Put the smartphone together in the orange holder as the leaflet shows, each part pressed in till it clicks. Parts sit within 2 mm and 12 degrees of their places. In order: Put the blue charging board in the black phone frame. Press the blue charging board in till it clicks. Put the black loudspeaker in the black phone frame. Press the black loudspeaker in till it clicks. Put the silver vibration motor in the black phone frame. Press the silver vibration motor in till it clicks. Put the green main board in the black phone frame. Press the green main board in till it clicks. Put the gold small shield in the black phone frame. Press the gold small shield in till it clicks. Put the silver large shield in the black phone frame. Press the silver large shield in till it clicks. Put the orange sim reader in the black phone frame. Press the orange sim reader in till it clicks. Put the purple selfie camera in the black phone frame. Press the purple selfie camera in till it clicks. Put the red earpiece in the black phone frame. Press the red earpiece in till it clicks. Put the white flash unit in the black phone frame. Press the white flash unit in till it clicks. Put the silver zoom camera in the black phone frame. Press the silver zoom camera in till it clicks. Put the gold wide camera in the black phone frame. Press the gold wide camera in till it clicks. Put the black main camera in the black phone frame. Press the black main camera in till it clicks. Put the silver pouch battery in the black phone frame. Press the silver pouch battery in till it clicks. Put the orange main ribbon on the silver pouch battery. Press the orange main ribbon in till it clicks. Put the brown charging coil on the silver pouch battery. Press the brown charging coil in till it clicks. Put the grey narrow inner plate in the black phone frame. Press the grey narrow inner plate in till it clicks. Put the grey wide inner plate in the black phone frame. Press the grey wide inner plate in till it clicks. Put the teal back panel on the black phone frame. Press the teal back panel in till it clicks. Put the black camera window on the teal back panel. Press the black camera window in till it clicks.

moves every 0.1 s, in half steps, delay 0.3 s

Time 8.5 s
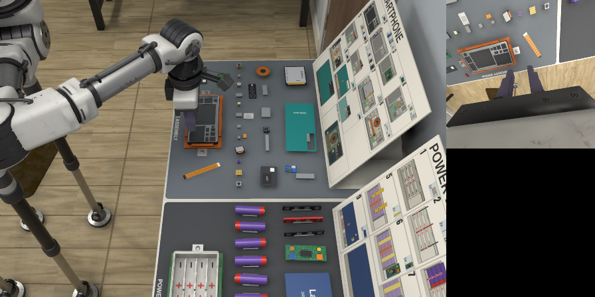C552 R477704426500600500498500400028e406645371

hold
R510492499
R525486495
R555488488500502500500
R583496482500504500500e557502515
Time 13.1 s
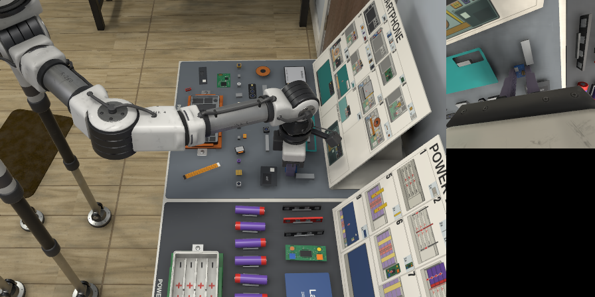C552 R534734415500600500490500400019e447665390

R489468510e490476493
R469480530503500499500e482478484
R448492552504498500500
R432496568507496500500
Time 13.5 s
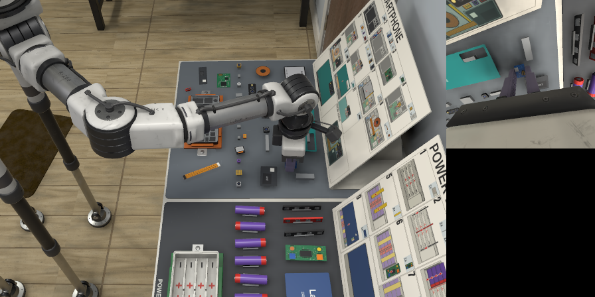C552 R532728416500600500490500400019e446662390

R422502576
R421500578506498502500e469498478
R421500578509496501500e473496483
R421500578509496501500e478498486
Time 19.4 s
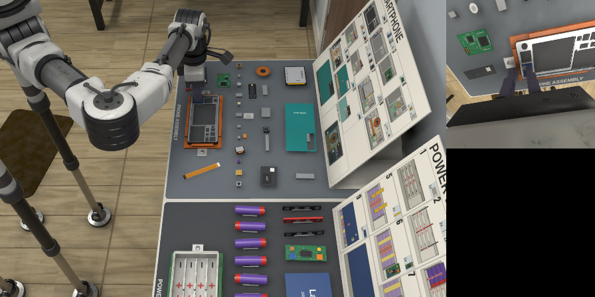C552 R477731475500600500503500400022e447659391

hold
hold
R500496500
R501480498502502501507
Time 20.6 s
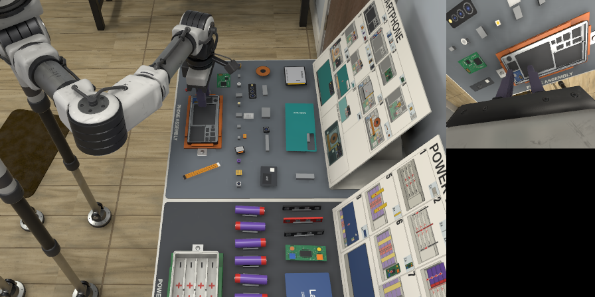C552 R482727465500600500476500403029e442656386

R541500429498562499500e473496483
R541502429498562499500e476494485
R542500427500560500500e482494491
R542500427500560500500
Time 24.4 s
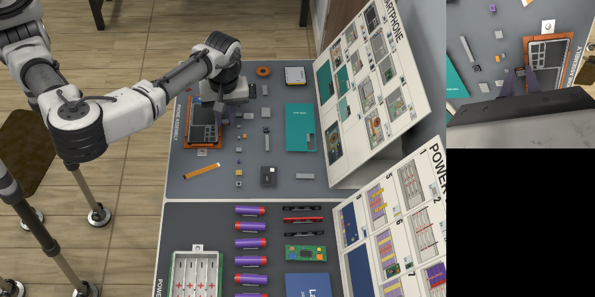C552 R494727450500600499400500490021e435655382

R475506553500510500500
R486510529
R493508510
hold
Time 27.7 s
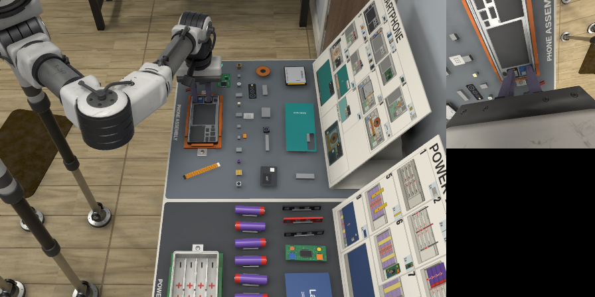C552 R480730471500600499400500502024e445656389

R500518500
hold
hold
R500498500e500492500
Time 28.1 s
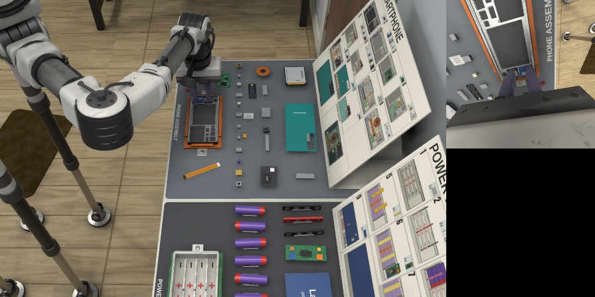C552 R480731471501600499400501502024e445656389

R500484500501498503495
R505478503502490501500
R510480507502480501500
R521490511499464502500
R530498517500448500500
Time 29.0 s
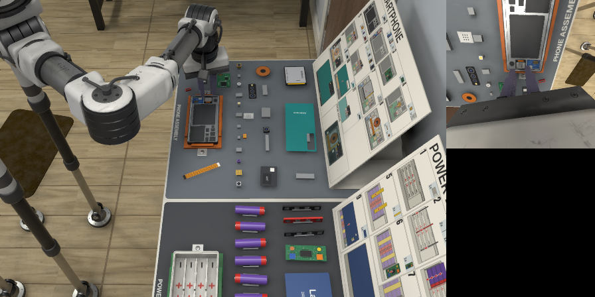C552 R485727474500600500404500471019e447655391

R538500522500428500500
R537500524500430500500
R537500524500430500500
R537502524500430500500e524504530
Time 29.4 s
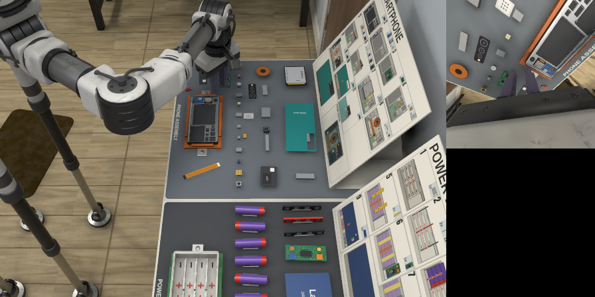C552 R492727479500600500431500427019e453656397

R532502521500436500500e520500527
R527502517500448500500
R517508511500466500500
R511512505501482498500
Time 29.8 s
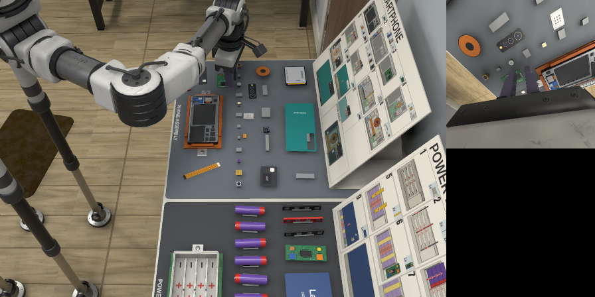C552 R501727484500600500481500402019e459658405

R503510502
R500504500500498500500
hold
hold
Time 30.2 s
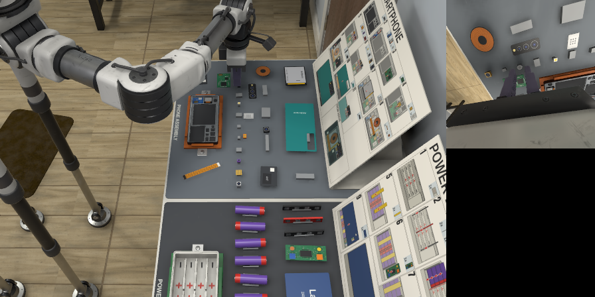C552 R503729486500600500497500400019e461659407

hold
R499506502
R499510502
R500512500
R500510500
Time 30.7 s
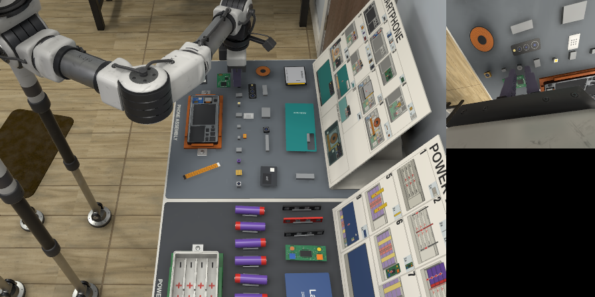C552 R503729486500600500498500400019e461659407

R500508500
hold
hold
R500500500500500500490
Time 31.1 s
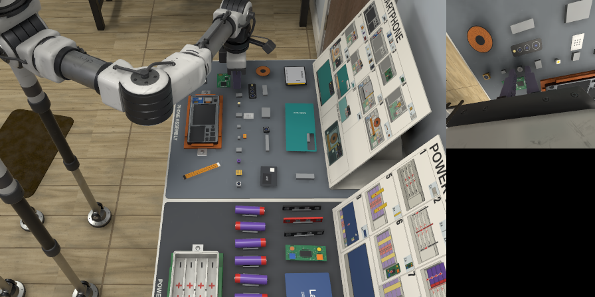C552 R503731486500600500498500400019e461661407

hold
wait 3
R500500500500500500497
hold
hold
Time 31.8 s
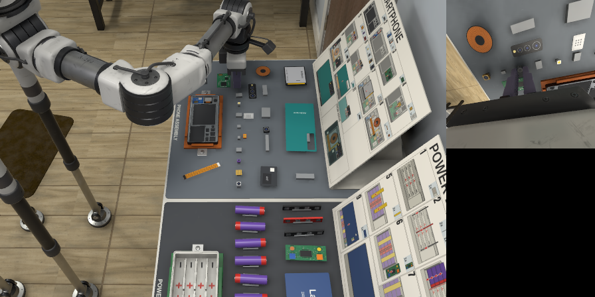C552 R503732486500600500498500400010e461661407

R498490499
R496480495
R483476482506500499500
R467480469512500500500e462496449
R453488455514500500500e441498429
R444496450514500500500
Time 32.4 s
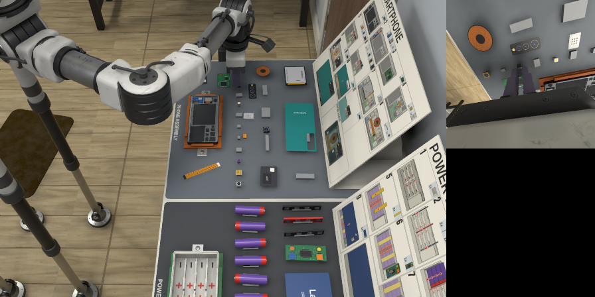C552 R502728484500600501498501400010e459660404

R448500452514500500500
R457500460513500501500
R471506474509500501500
R485512486
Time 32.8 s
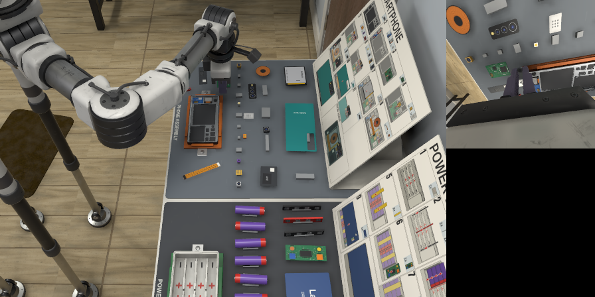C552 R491727474501599512498512401010e446661389

hold
hold
hold
R500500500
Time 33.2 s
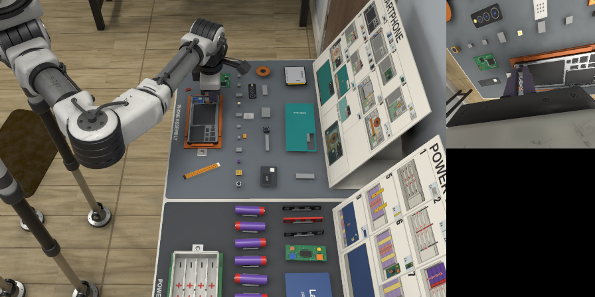C552 R487729471501599516498516401010e440664384

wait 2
R500504500
R497508501
R497508501
R500506500
hold
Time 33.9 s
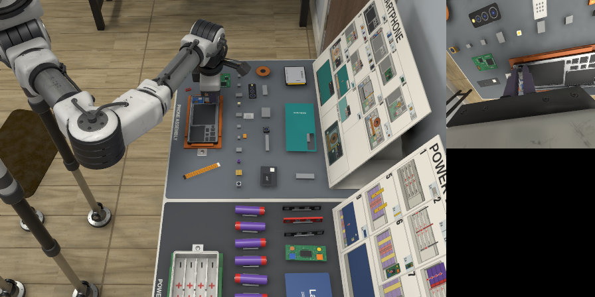C552 R487729471500599516498516401010e440664384

R500502500500500500503
hold
hold
hold
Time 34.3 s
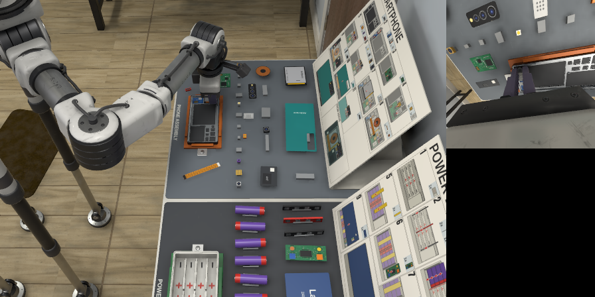C552 R487730471500599516498516401010e440665384

hold
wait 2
R500494500493500507500
R501490498483500515500
R499492490479498518500
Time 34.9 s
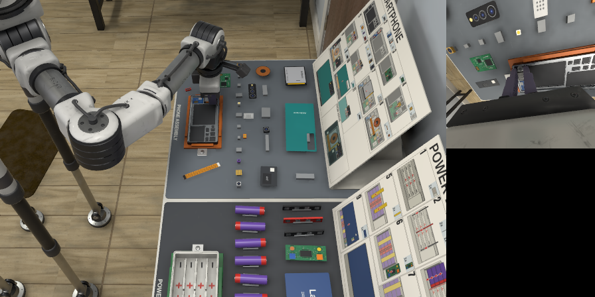C552 R487730471500599516498516401013e440665384

R495498482480498516500
R494504484486500510500e516482515
R497510493
R501514498
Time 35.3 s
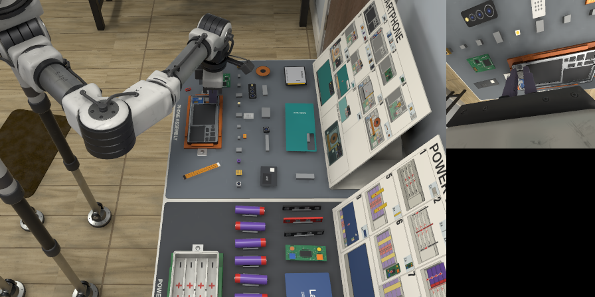C552 R487729470492599506497506400013e445661389

R500516500
R500516500
R500518500
R500518500
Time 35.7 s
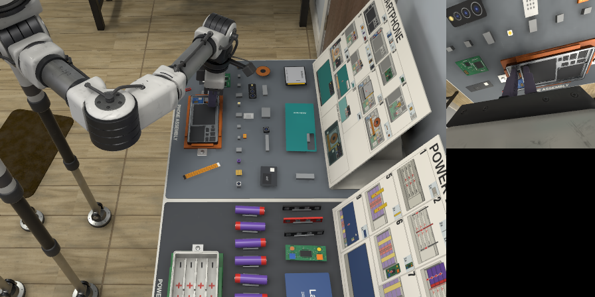C552 R486730468488599500497500400013e447659391

hold
hold
R500500500
R502486501499500502540
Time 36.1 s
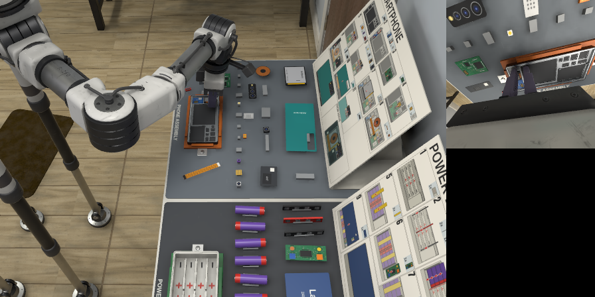C552 R486731468488599501497500400013e447660391

R503480509500500500540
R506480520499498497540
R513490539500498493540e524486525
R518496557499498490540
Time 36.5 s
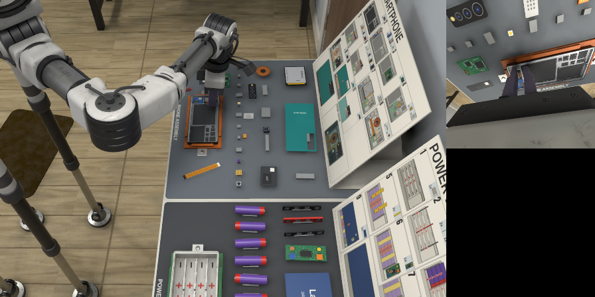C552 R487729468487599501497500400013e447660391

R521500571499498490535
R525500576500498488500
R522502569501500491500
R518504557501500491500e531496544
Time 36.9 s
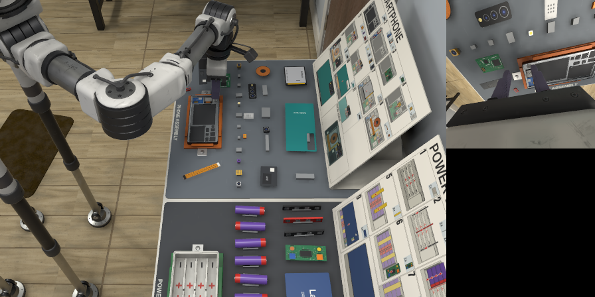C552 R489727477493600500499500400048e452657396

R512510534e519496529
R505516515e509504513
R502512504e502508501
Re499506497
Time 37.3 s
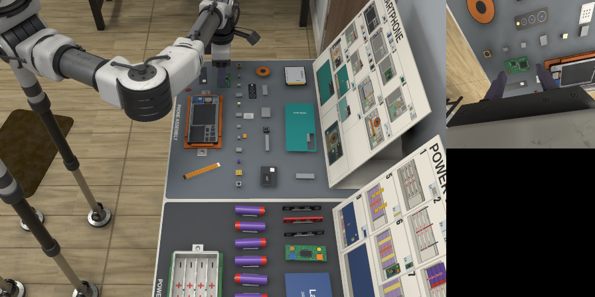C552 R494728491499600500499500400062e460658406

hold
hold
hold
hold
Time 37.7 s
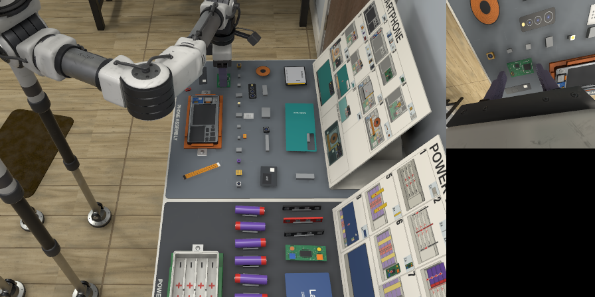C552 R494730492499600501499501400062e462659408

R500510500
R500518500498500499500
R500520500
R499516502
R500512500
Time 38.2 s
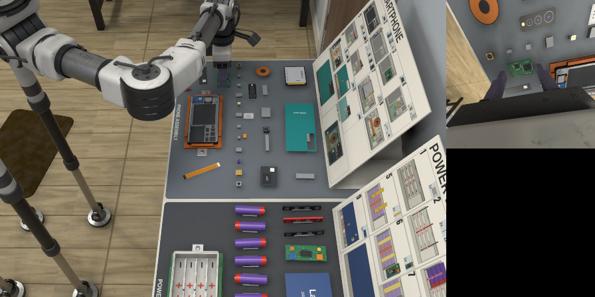C552 R494731492499600500499500400062e462659408

R500506500
R500504500
hold
R501504498500500500490
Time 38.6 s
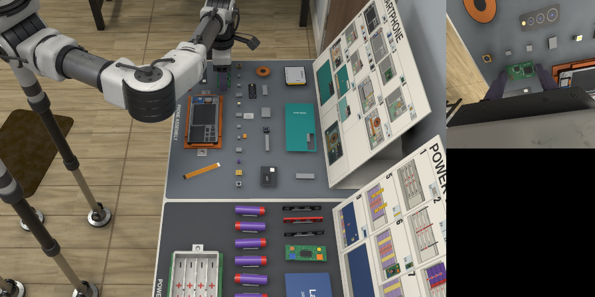C552 R494734492500600500499500400062e462661408

hold
hold
hold
R500504500
hold
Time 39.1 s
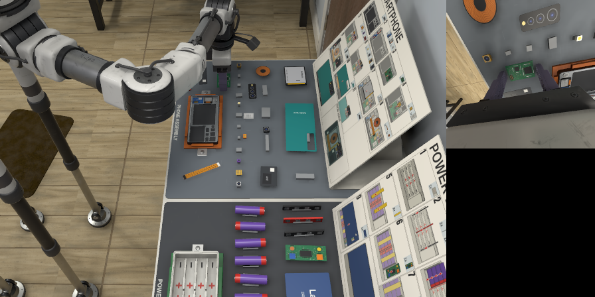C552 R494734492500600500499500400061e462661408

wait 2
R501490498
R497476493
R491466470497500501500
R480466442496500500500e468470461
R472480418494500501500e451470440
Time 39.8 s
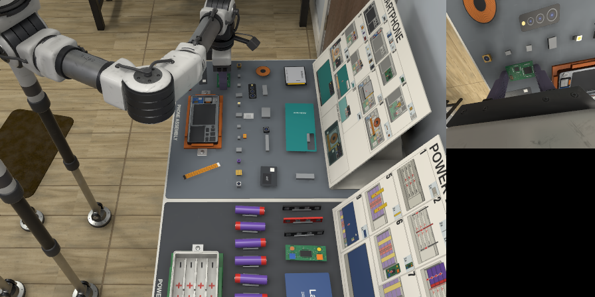C552 R494733492500600500499500400053e462661408

R468492406494502501500
R465500399494502501500
R465500396493500500500
R465500396493500500500e421482437
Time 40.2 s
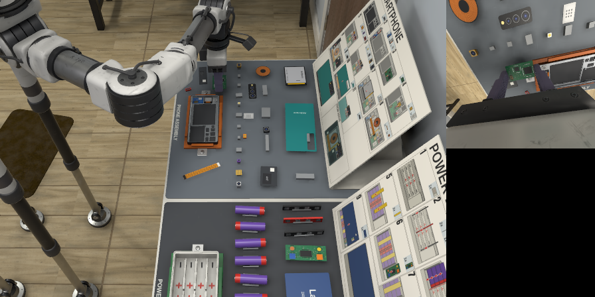C552 R490727481500600498499498400053e455656400

R465500399493502500500e420482443
R469500408494502501500e425484454
R475500424494502501500e436488463
R484506451e459494478
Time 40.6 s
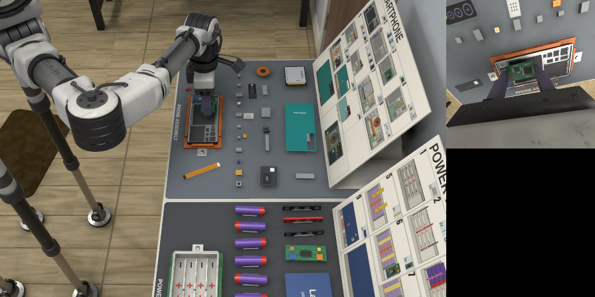C552 R483727459500600493499493400053e440653385

R490512475
R497508491
R499502497
hold
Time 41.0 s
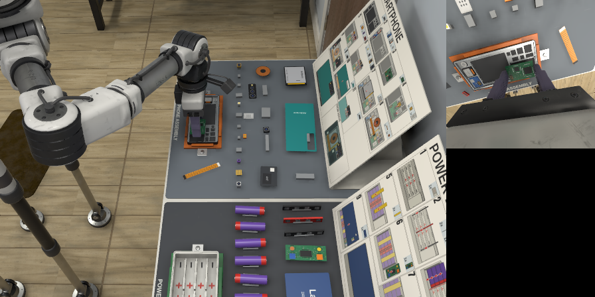C552 R478727443500600490497490401053e426651377

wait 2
R500504500
R500508500
R500510500
R501508498
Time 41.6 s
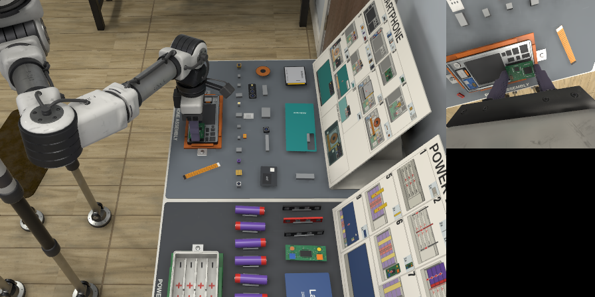C552 R477728442500599490497490401053e425651377

hold
R500502500500498500503
hold
hold
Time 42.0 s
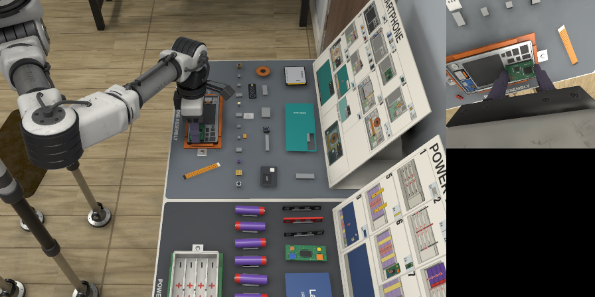C552 R477730442500599490497490401053e425652377

hold
hold
hold
R500494500504500500500
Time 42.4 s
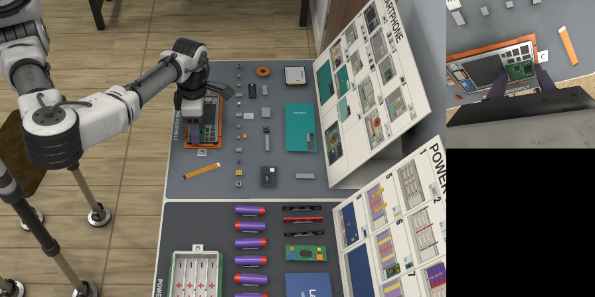C552 R477730442500599490498490401056e425653376

R500490500512500500500
R501492498514502500500
R500498500514500500500
hold
R500502500503500499500
hold
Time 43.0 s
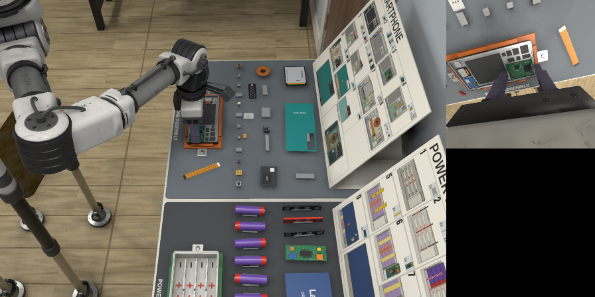C552 R477729442500600496498496400056e422654375

R500500500500500500474
hold
hold
hold
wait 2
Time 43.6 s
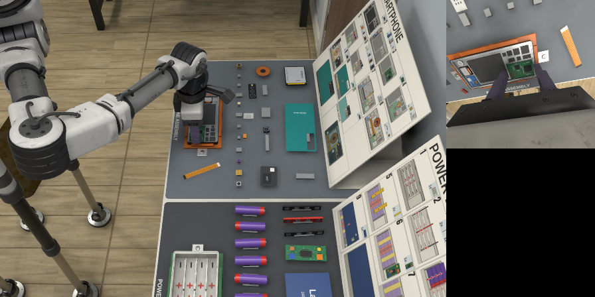C552 R478729442500600500498500400056e420656374

hold
hold
R500504500
R500510500
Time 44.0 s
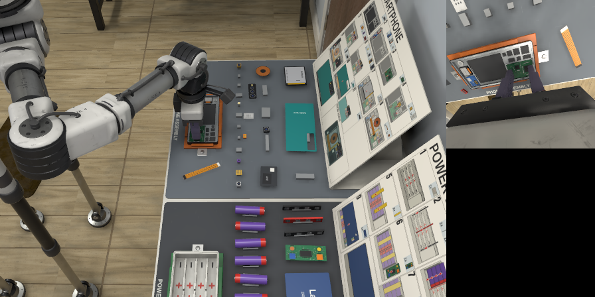C552 R478729442500600500498500400030e420655374

R500514500
R500514500
R500512500
R500518500
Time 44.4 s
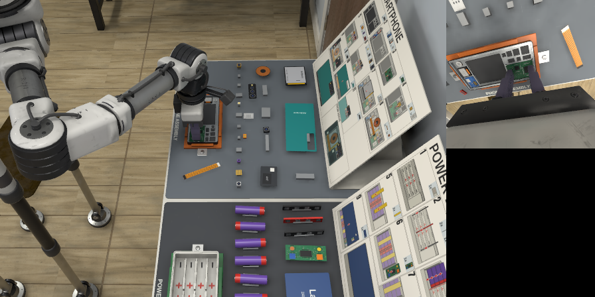C552 R478730442500600500498500400030e420656374

R500520500
hold
hold
R500498500
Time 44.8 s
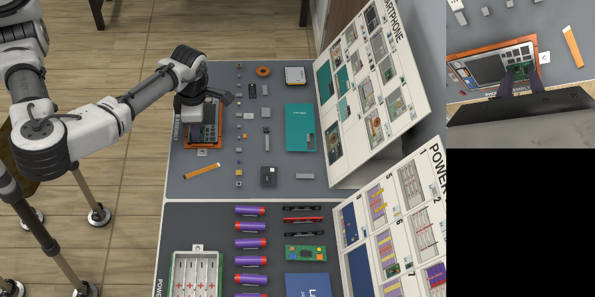C552 R478731442500600500498500400030e420657374

R501482498499500502491e501480503
R507474493e497480501
R515478481e494488498
R531490463e492496497
R546498447e492500495
